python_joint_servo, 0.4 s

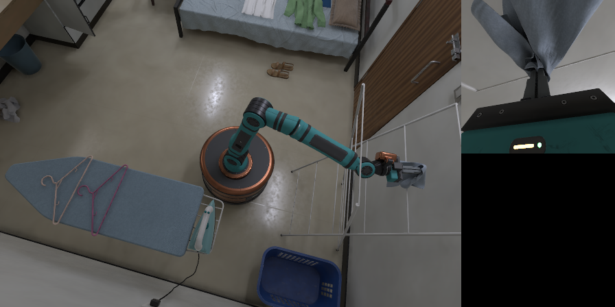R joints -77 4 97 131 28 -132, 176 838 1199, -13 98 13, -99 -14 0, 2. Camera 750 101 2223, -39 -8 -92, -25 97 2
arm.servo_j([-1.341, 0.068, 1.690, 2.285, 0.488, -2.296])
arm.gripper.move(0.002)

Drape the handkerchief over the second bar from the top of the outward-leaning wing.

arm.servo_j([-1.342, 0.066, 1.692, 2.283, 0.488, -2.294])
arm.gripper.move(0.000)
